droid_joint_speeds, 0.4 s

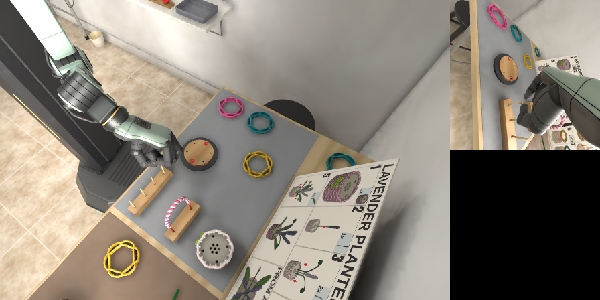R joints 32 -5 127 21 -83 -66, 493 -178 73, 22 -39 -89, 87 50 0, 4, tips 22 40 129, 24 74 130, 8 52 89, -13 48 80. Torso joints 614. Camera 791 -397 700, -22 46 -86, 92 40 -2

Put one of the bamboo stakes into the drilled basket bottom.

[0.00, -0.02, -0.04, 0.00, 0.06, -0.02, 0.96, 0.000, 0.000, 0.000, 0.000, 0.000, 0.000, 0.000, 0.000, 0.000, 0.000, 0.000, 0.000, 0.000]
